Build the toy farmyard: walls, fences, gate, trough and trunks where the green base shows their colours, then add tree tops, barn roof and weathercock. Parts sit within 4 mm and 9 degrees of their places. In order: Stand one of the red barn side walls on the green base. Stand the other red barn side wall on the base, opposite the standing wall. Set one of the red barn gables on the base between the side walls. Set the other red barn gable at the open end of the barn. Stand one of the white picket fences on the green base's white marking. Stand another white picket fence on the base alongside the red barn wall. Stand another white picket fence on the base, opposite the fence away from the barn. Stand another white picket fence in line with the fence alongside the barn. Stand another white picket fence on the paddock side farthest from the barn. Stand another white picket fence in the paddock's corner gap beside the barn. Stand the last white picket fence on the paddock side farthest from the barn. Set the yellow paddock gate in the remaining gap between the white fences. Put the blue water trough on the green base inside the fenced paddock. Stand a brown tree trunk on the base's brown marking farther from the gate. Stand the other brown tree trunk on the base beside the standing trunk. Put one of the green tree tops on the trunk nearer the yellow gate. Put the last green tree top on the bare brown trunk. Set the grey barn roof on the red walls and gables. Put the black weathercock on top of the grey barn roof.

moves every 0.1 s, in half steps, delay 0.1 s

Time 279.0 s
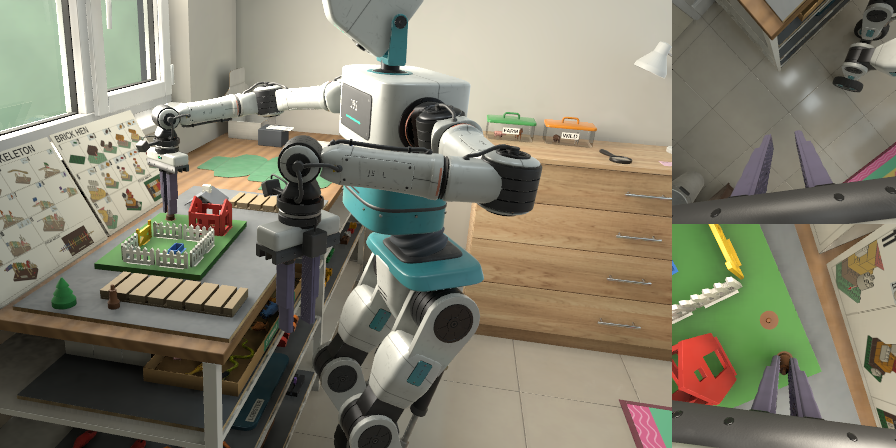C519 R390642670500600500424500565014e455566706 L492616472500600501570499571034e567554472

hold
R500500500
hold
hold
hold
R500500500500500500521
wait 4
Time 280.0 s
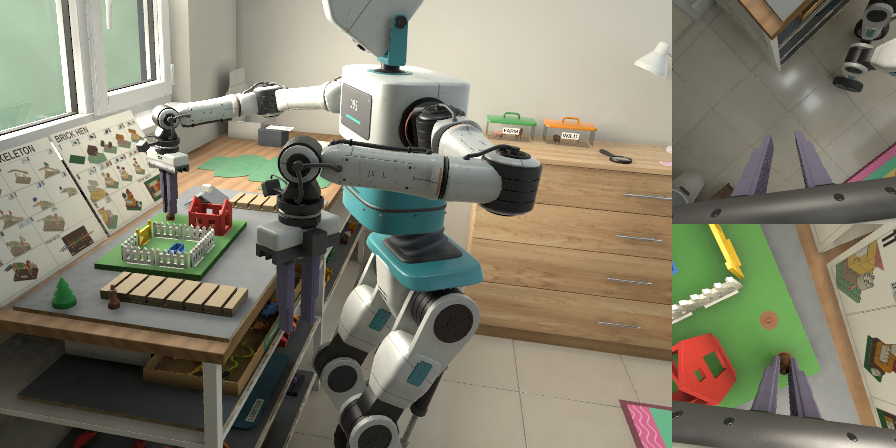C519 R390642670500600500424500565014e455566706 L492616472500600501570499571034e567554472

hold
hold
R500488500
R500470502
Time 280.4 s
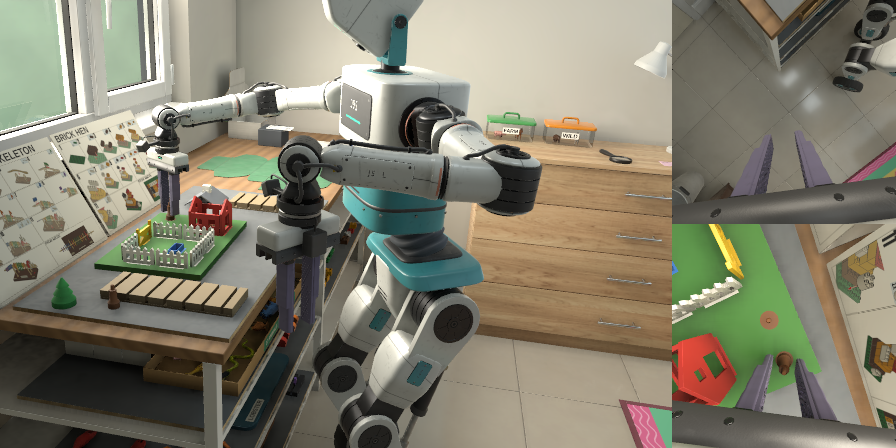C519 R390642670500600500424500565035e455566706 L492616472500600501570499571034e567554472

R500454502
R500446498
R502442488498494502500
R505442474498486502528
